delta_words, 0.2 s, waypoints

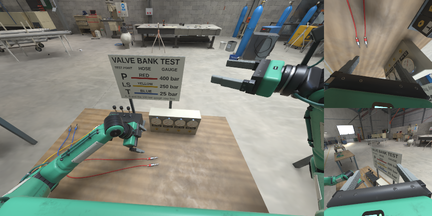R 188 141 315, -74 13 66, 65 -8 75, 110. L -105 536 314, 44 88 20, 0 -22 97, 110. Base. Camera 705, 0 68 73, 100 0 0

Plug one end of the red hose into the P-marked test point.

R right 0 L right 14 down 38 near 33 tipnear 10 ccw 6 B500500500
